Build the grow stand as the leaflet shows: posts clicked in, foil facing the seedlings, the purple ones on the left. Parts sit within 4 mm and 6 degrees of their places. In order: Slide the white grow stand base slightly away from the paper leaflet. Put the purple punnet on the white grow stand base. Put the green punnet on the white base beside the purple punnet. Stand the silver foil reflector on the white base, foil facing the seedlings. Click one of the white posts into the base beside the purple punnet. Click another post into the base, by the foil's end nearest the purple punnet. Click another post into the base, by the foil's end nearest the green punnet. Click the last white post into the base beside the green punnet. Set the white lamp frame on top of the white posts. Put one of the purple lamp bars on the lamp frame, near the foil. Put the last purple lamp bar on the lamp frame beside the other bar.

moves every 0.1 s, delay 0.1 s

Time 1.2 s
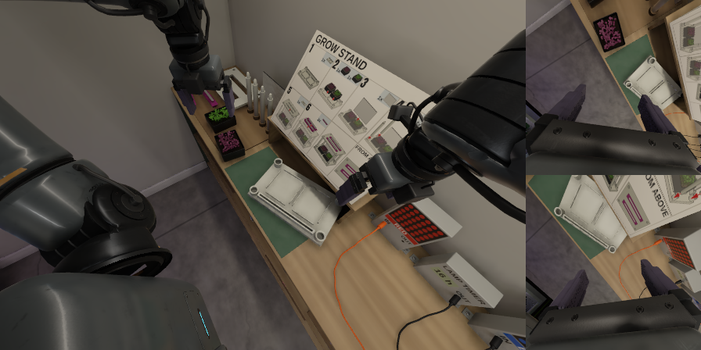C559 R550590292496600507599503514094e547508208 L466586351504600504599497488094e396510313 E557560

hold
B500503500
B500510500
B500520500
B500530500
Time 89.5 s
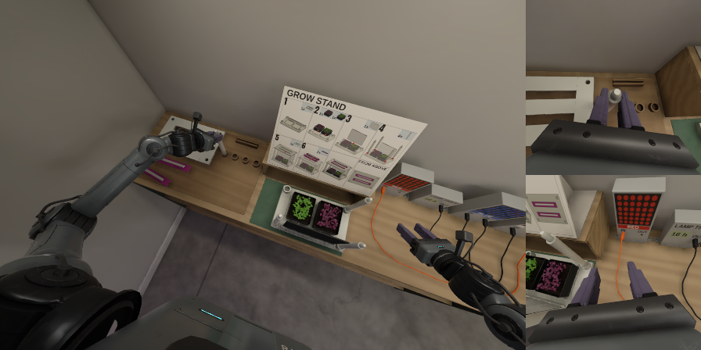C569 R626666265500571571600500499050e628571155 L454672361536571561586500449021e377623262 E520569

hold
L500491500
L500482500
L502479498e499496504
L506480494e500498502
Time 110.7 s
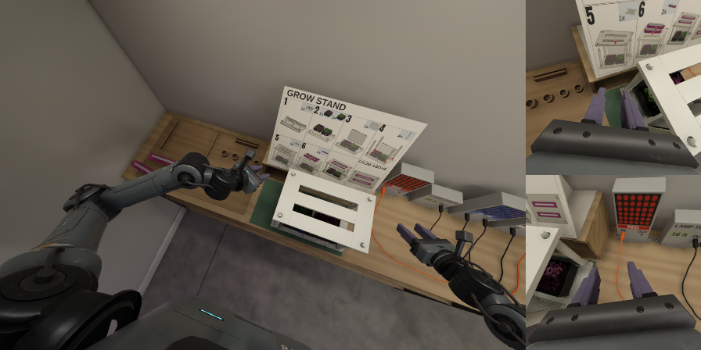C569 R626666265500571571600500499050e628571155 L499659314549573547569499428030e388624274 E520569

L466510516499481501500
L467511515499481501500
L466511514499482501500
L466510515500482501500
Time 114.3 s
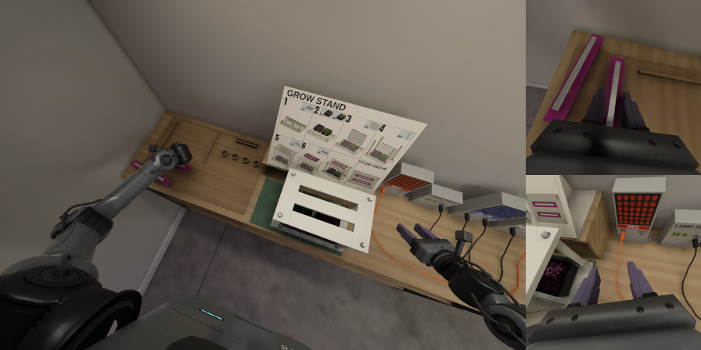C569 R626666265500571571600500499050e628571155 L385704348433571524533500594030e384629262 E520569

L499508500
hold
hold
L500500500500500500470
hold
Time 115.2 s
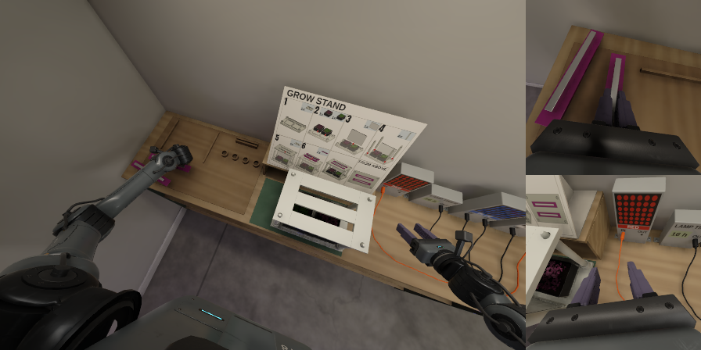C569 R626666265500571571600500499050e628571155 L384706348433571524533500594011e384629262 E520569

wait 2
L502490499500502500500
L507481499500504500500
L517478497500509500500
L528479495500514500500
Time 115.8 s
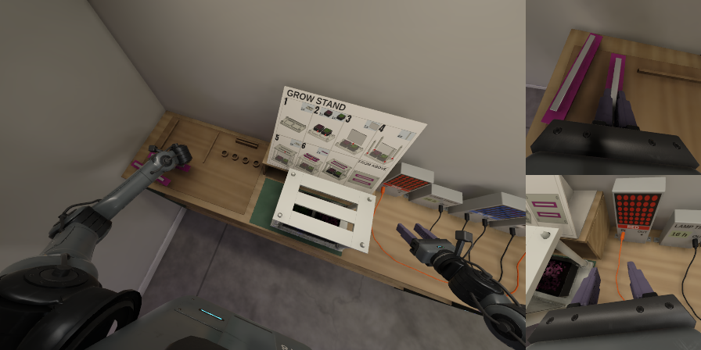C569 R626666265500571571600500499050e628571155 L387701348435571527538500592011e381628260 E520569

L533480493500517501500
L535480493500518501500
L536481493500519500500
L537482492500519499500
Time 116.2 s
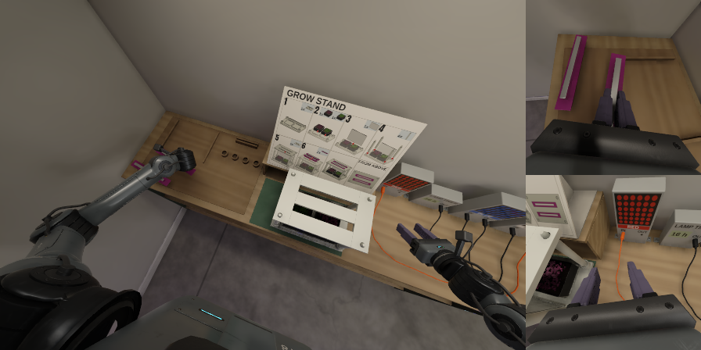C569 R626666265500571571600500499050e628571155 L402692344444570543561500579011e375622258 E520569

L537481492500519500500
L537481491500518500500
L536481491500518500500
L536481491500519500500
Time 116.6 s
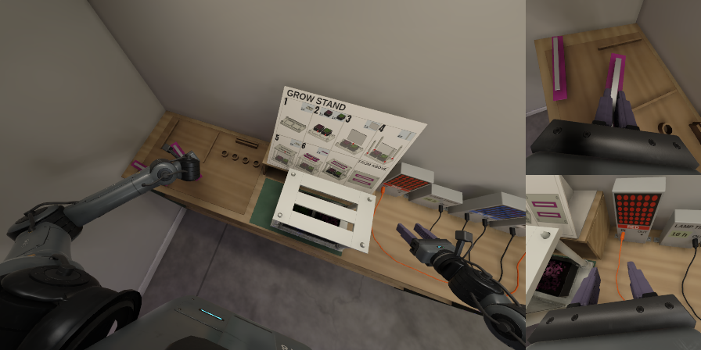C569 R626666265500571571600500499050e628571155 L419683340459570558581500558011e371616261 E520569

L536480491500519500500
L536481490499519500500e495490505
L537481489499518500500e496492506
L536482488500518500500e497488509
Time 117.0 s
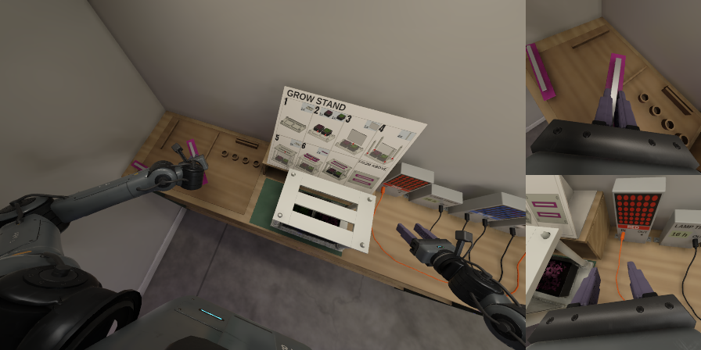C569 R626666265500571571600500499050e628571155 L435675335477571567595501532011e369610264 E520569

L535481489500519499500e497486511
L535482487500519499500e499489510
L535482487500519500500
L534484486500519500500
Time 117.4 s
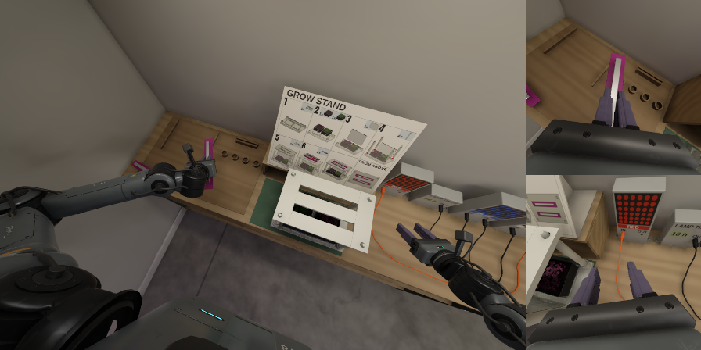C569 R626666265500571571600500499050e628571155 L451666330498571571600500503011e368606269 E520569

L533484486500518500500
L533484486500518500500
L533486484500519500500
L532486484500519499500
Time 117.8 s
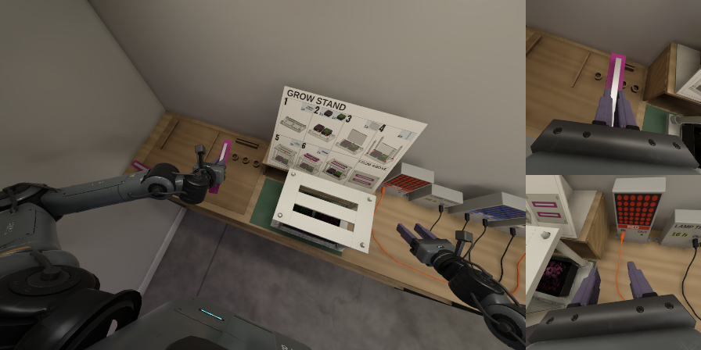C569 R626666265500571571600500499050e628571155 L466659323518571568597500475011e370606271 E520569

L532486483500519499500
L533486482500519500500
L533487482500518500500
L533488482500518500500
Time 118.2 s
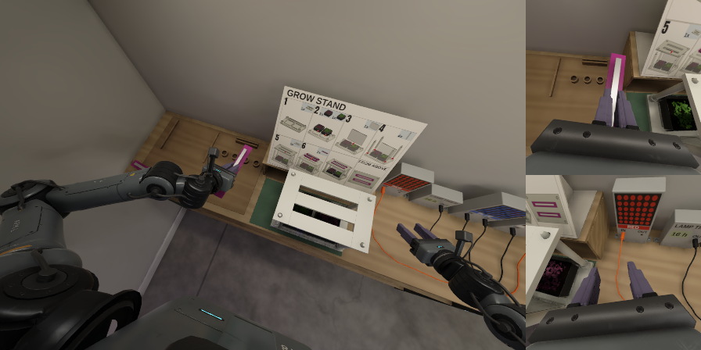C569 R626666265500571571600500499050e628571155 L480653315537571560585500447011e375609274 E520569

L534489482499519500500
L535489483499519500500
L537491484500519500500
L538492484500519500500
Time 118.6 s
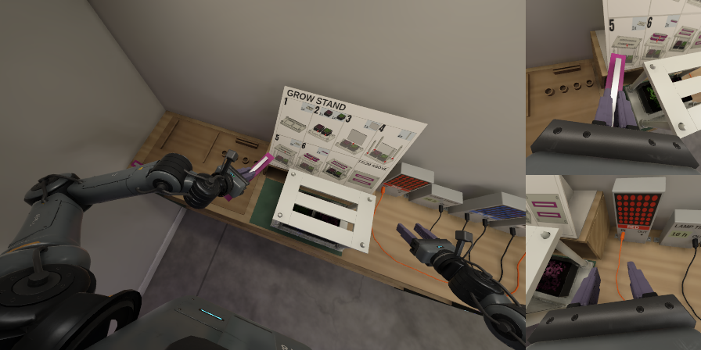C569 R626666265500571571600500499050e628571155 L496648307553571547566500425011e384614281 E520569

L538493483500518500500
L537494483500518500500
L537496481500519500500
L536498480500519500500
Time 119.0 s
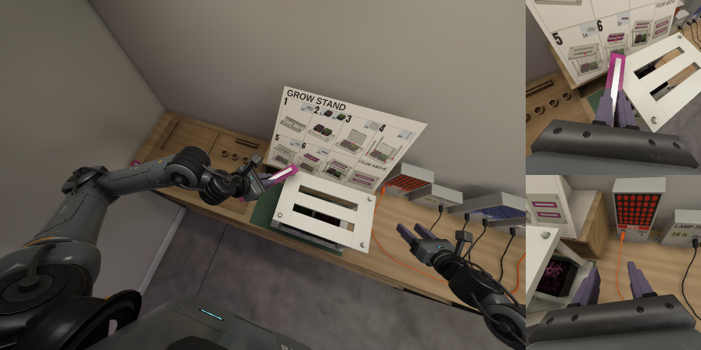C569 R626666265501571571600500499050e628571155 L513646299564571530542500409011e398618288 E520569

L536500479500519500500
L536500479500519499500
L535502479499518499500
L535503478500518500500
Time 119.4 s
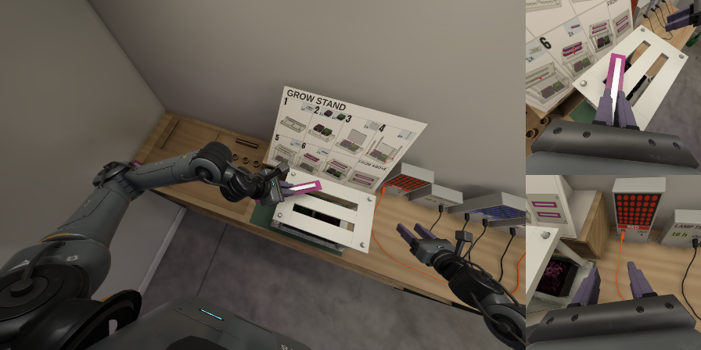C569 R626666265501571571600500499050e628571155 L529646290570571510514500401011e412621291 E520569

L535504477500519500500
L534504477500519500500
L533505477500518500500
L532507477500517500500
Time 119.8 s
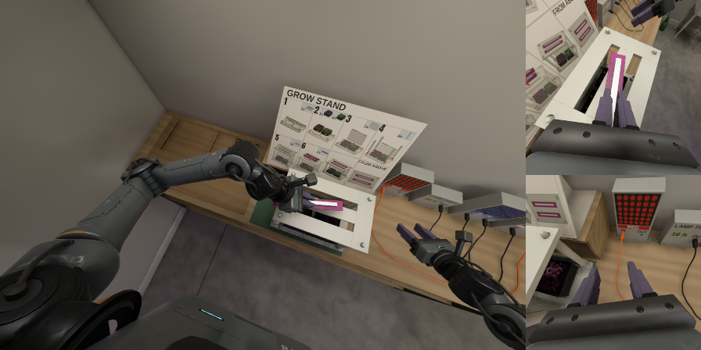C569 R626666265500571571600500499050e628571155 L544648279570571489485500401011e429622294 E520569

L526506481500514500500
L519504486500510500500
L509502493500506500500
L502501498
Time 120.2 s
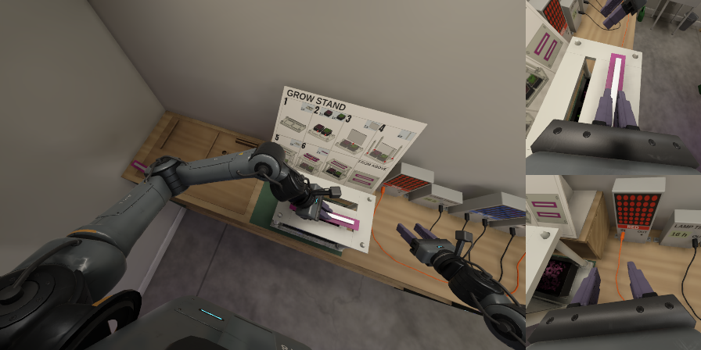C569 R626666265500571571600500499050e628571155 L555650271566571476466500406011e439621295 E520569

hold
L500500500
L500500500
L500506501
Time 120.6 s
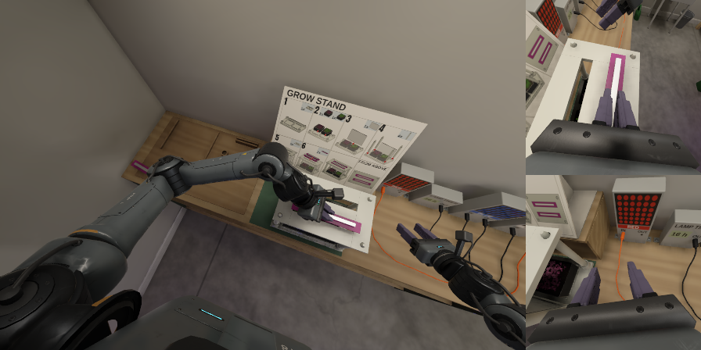C569 R626666265500571571600500499050e628571155 L555651271566571475465500406011e439622295 E520569

L499513501500500499500e495509493
L499515500
L500513500500499500515
L500507501
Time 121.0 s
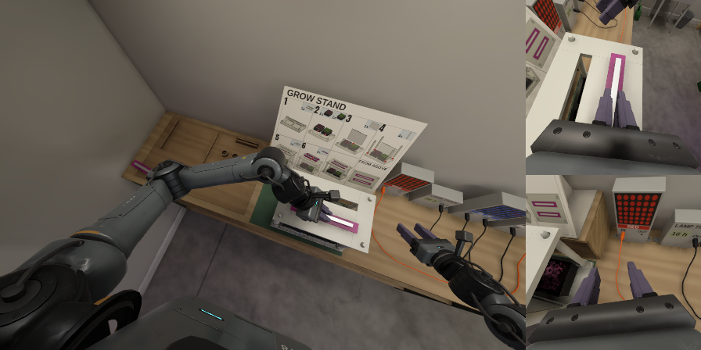C568 R621667274499571571600500501050e625572164 L550657279567571477467500406011e432625298 E520569

L500502500
hold
hold
hold
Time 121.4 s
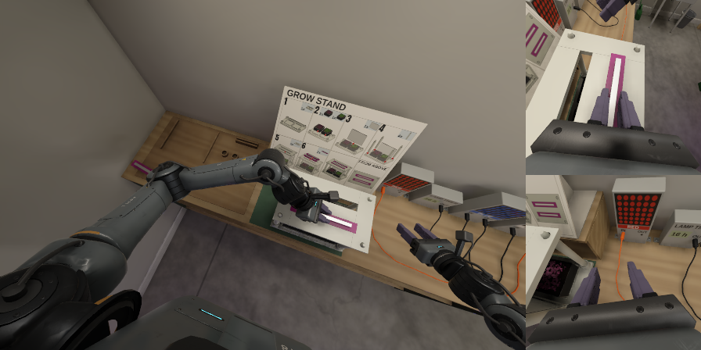C569 R626666265500571571600500499050e628571155 L555657272566571476466500406026e437625292 E520569

hold
hold
L495491502
L489482505500499500500
L480482511500493500500
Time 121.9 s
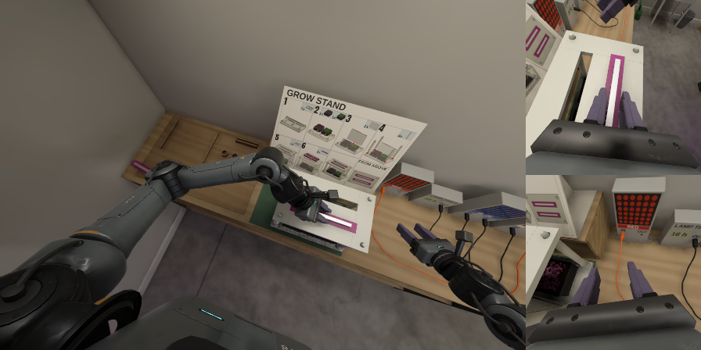C569 R626666265500571571600500499050e628571155 L552653273567571476466500406026e435623293 E520569

L472487516500487500500
L468494519500484501500
L468498521500482501500
L468502522500481501500
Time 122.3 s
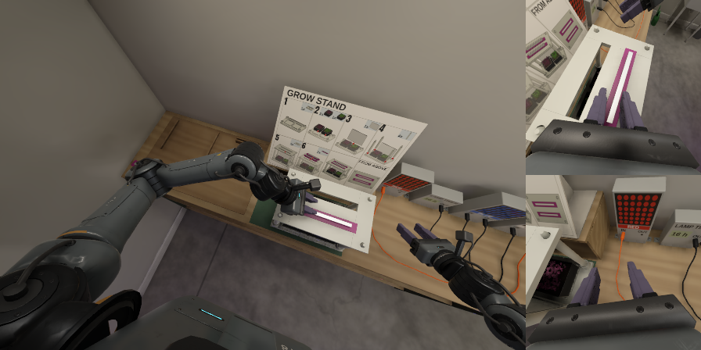C569 R626666265500571571600500499050e628571155 L539649281570571493489500401026e420622293 E520569

L467505522500481502500
L467506521499481502500
L468507521500481501500e470500487
L467509521500482502500e471500486
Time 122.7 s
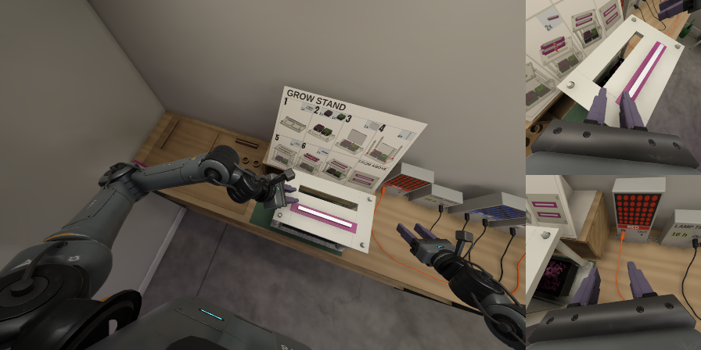C569 R626666265500571571600500499050e628571155 L524652291567573513519500402026e406622288 E520569

L467509520499482502504
L467509520499481502500
L466511519500481502500
L466511518500481501500
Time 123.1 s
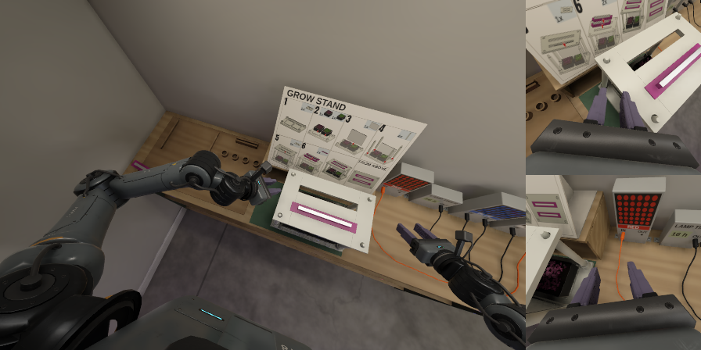C569 R626666265500571571600500499050e628571155 L509656300559575530546500411027e394620283 E520569

L465511518499481501500
L465511517499481502500
L465512517499481502500
L464512516499481501500
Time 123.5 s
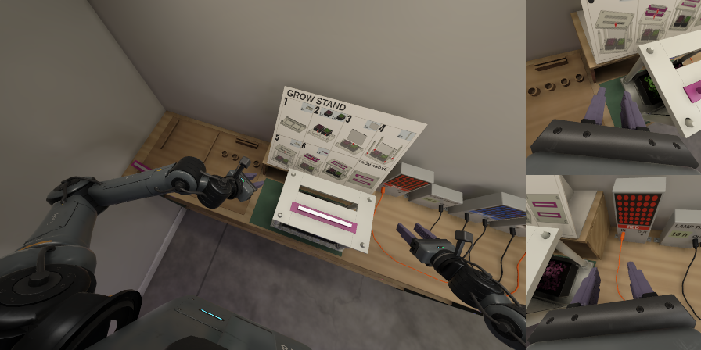C569 R626666265500571571600500499050e628571155 L494662308546577545570500429030e384617277 E520569

L463512515499481501500
L463511514499482501500
L462511514500482501500
L461511513500481501500
